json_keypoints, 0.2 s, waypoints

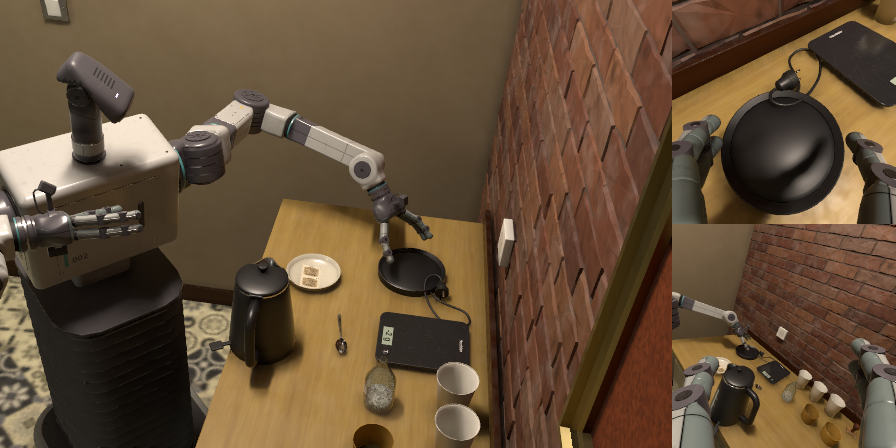R 390 -58 503, 16 99 -7, 90 -11 43, 126, tips 0 -75 146, 12 74 147, -12 74 147. L 361 698 89, 69 12 -71, 12 -99 -6, 124, tips 0 71 145, 12 -70 147, -12 -70 147. Camera 1429 -422 1286, -62 51 -60, 60 80 5
{"right": {"points": [371.9, -176.4, 511.9, 324.9, -50.1, 472.1, 456.1, -66.2, 534.3], "thumb": [0.0, -74.9, 145.6], "index": [11.5, 73.6, 146.7], "middle": [-11.5, 73.6, 146.7]}, "left": {"points": [277.8, 682.9, 174.5, 369.5, 626.0, 85.3, 352.6, 769.2, 93.5], "thumb": [0.0, 71.3, 145.4], "index": [11.5, -70.2, 146.7], "middle": [-11.5, -70.2, 146.7]}}

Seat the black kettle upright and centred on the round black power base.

{"right": {"points": [372.2, -175.8, 511.9, 325.2, -49.5, 472.1, 456.4, -65.6, 534.3]}, "left": {"points": [296.7, 688.5, 120.5, 388.6, 631.2, 31.2, 371.4, 775.5, 39.6], "thumb": [0.0, 72.1, 145.4], "index": [11.5, -70.7, 146.8], "middle": [-11.5, -70.7, 146.8]}}
